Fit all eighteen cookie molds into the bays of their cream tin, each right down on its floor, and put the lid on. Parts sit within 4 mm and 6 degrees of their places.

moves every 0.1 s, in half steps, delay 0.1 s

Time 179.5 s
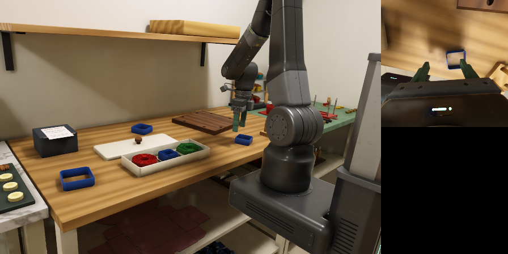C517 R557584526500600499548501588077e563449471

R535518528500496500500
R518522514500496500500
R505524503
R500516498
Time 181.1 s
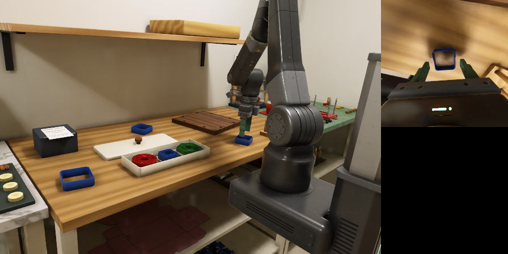C517 R563590530500600500545500589077e563453481

R500530498
R500520498
hold
hold
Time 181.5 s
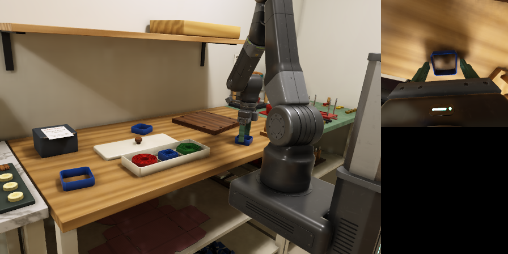C517 R563596530500600500545500589077e561455487

hold
R500500498500500500482
hold
hold
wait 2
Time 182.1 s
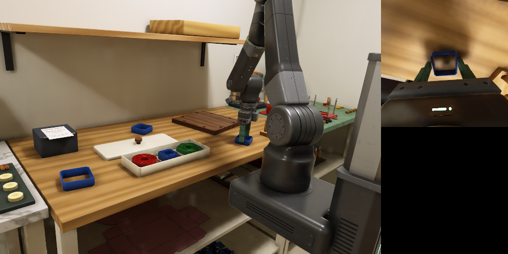C517 R563596530500600500545501589063e561456487

hold
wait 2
R500472498
R497450495
R481450484500504500500
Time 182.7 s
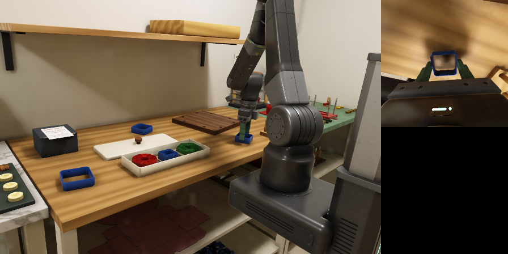C517 R563592530500600500545500589063e562454485

R461462470500506500500
R442470455500508500500
R428474444500510500500
R419478438500512500500
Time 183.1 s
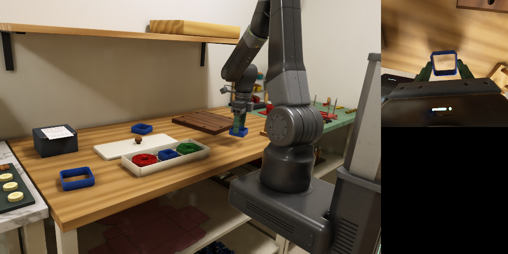C517 R553584523500600500549500587063e562450473

R417482436500512500500
R417486436500512502500
R417488436500512502500
R415490436498512502500
